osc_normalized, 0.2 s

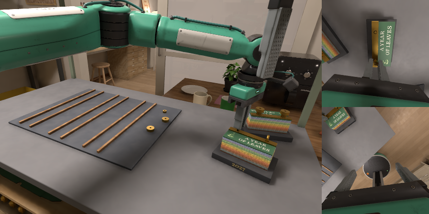R 498 -60 334, 0 0 -100, 0 -100 0, 110. L 731 169 107, 0 0 -100, -98 -18 0, 14. Base. Camera 269 -131 387, 48 76 -43, 86 -51 4

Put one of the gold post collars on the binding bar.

[0.000, 0.000, 0.000, 0.000, 0.000, 0.000, -1.00, 0.000, 0.002, -0.029, 0.000, 0.000, 0.000, 0.87, 0.000, 0.000, 0.000]
